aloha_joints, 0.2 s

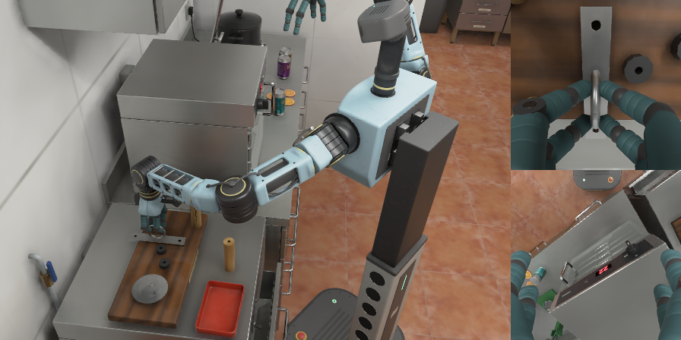R joints 157 4 -111 57 -25 115 146, 349 -13 594, 0 0 -100, 0 100 0, 112, tips 19 -66 131, 19 66 131, -19 66 131, -19 -66 131. L joints 37 77 -43 77 -99 82 121, 434 553 91, 0 0 -100, -57 82 0, 3, tips 18 9 131, 19 -10 131, -19 -10 131, -19 9 131. Torso joints 864. Base. Camera -480 1130 1178, 51 -58 -64, -74 -67 1
[0.639, 1.346, -0.756, 1.338, -1.729, 1.429, 2.106, 0.03, 0.018, 0.009, 0.131, 0.019, -0.010, 0.131, -0.019, -0.010, 0.131, -0.019, 0.009, 0.131, 2.743, 0.063, -1.945, 0.995, -0.437, 2.011, 2.540, 1.00, 0.019, -0.066, 0.131, 0.019, 0.066, 0.131, -0.019, 0.066, 0.131, -0.019, -0.066, 0.131, 0.864, 0.000, 0.000, 0.000]

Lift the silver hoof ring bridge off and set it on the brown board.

[0.640, 1.346, -0.755, 1.339, -1.728, 1.430, 2.106, 0.05, 0.018, 0.011, 0.131, 0.019, -0.012, 0.131, -0.019, -0.012, 0.131, -0.019, 0.011, 0.131, 2.743, 0.064, -1.945, 0.995, -0.437, 2.011, 2.540, 1.00, 0.019, -0.066, 0.131, 0.019, 0.066, 0.131, -0.019, 0.066, 0.131, -0.019, -0.066, 0.131, 0.864, 0.000, 0.000, 0.000]
